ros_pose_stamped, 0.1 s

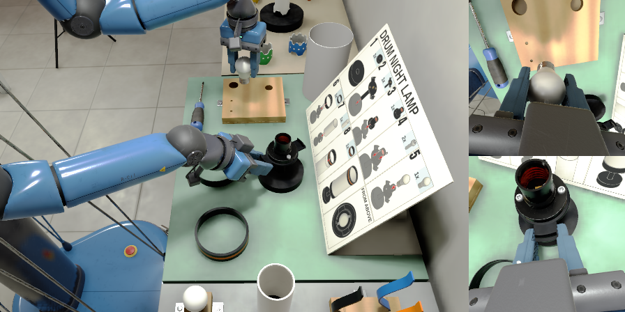R 548 68 882, 62 35 -71, 49 -87 0, 28. L 517 310 951, 0 0 -100, 93 -37 0, 44. Base. Camera 525 -444 1554, -4 62 -78, 100 1 -5
right_pose: {position: {x: 0.5484, y: 0.0684, z: 0.8816}, orientation: {x: -0.893, y: -0.237, z: -0.371, w: 0.097}}
right_gripper: {position: 0.0280}
left_pose: {position: {x: 0.5165, y: 0.3100, z: 0.9512}, orientation: {x: -0.826, y: -0.563, z: -0.002, w: 0.000}}
left_gripper: {position: 0.0436}
base: {forward: 0.0000, left: 0.0000, turn_left: 0.000}

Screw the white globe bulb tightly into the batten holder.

right_pose: {position: {x: 0.5484, y: 0.0685, z: 0.8810}, orientation: {x: -0.893, y: -0.237, z: -0.370, w: 0.097}}
right_gripper: {position: 0.0000}
left_pose: {position: {x: 0.5347, y: 0.2631, z: 0.9713}, orientation: {x: -0.758, y: -0.652, z: -0.001, w: -0.001}}
left_gripper: {position: 0.0402}
base: {forward: 0.0002, left: 0.0000, turn_left: 0.000}
